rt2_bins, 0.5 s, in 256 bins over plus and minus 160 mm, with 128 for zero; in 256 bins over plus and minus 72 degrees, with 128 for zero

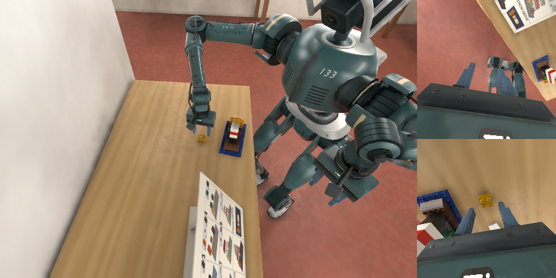R 410 -192 60, -3 -3 -100, 70 -72 0, 52. L 356 298 303, 0 -1 -100, -1 -100 1, 50. Base. Camera 729 340 815, -34 -51 -79, -84 54 2

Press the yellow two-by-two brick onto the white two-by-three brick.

0 128 128 122 129 126 128 133 128 128 128 128 128 128 138 128 128 128
